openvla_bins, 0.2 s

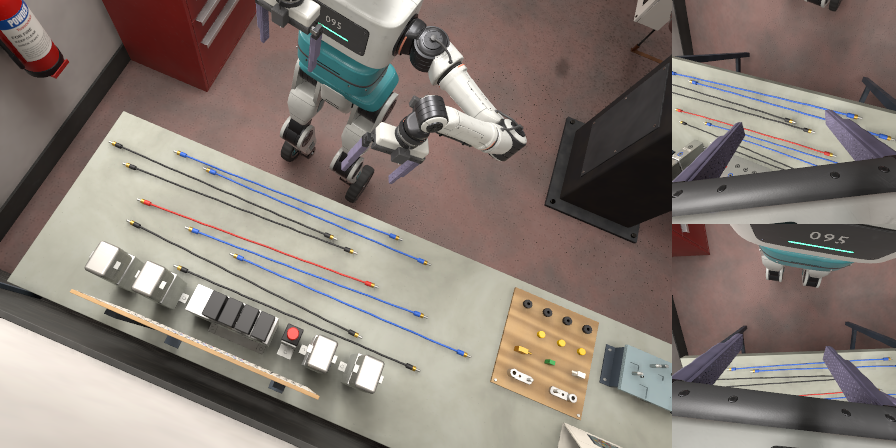R -116 -423 1063, -12 31 94, 83 55 -8, 128. L 86 -135 1121, -44 37 82, 90 20 39, 128. Base. Camera 1241, 12 -31 -94

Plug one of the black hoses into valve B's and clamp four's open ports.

128 128 128 128 128 128 255 104 128 128 112 140 132 255 128 128 128
